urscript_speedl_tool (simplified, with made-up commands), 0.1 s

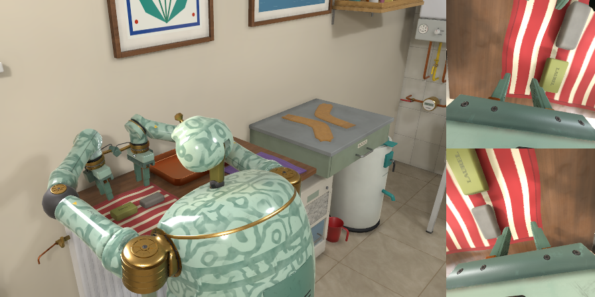R -308 732 1309, -2 100 -3, -69 1 73, 42. L -417 731 1216, 12 99 11, 68 -1 -74, 42. Base. Camera 789, -1 42 91, 100 2 0

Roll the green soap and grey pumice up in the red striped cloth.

right: speedl(in_tool([-0.019, 0.084, 0.054, 0.00, -0.05, 0.00]), a=5)
right: rq_move(157)
left: speedl(in_tool([-0.018, -0.084, 0.050, -0.02, -0.41, 0.00]), a=5)
left: rq_move(157)
set_base([0.000, 0.000, 0.00])
